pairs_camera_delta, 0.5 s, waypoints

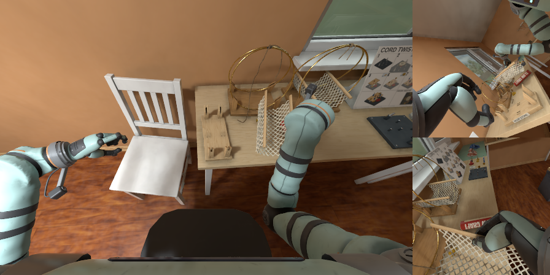R 297 -61 511, -11 -31 94, 87 44 24, 0, tips 13 32 104, 18 41 104, 4 44 104. L -232 23 412, 59 5 80, -64 63 43, 15, tips 14 -20 91, 14 -59 92, 5 -36 62. Base. Head 0 50. Camera 1358, 1 -54 -84

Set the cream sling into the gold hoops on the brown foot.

R: position x=+4 y=-1 z=+3 rotation rx=-0.4 ry=-0.2 rz=+0.2 thumb thumb_x=+12 thumb_y=+33 thumb_z=-21 index index_x=-2 index_y=-17 index_z=-9 middle middle_x=+0 middle_y=-14 middle_z=-9 | L: position x=+4 y=-2 z=+1 rotation rx=+0.1 ry=-0.2 rz=+0.1 grip=-1 thumb thumb_x=+0 thumb_y=+0 thumb_z=-1 index index_x=+0 index_y=+0 index_z=+0 middle middle_x=+0 middle_y=+0 middle_z=+0
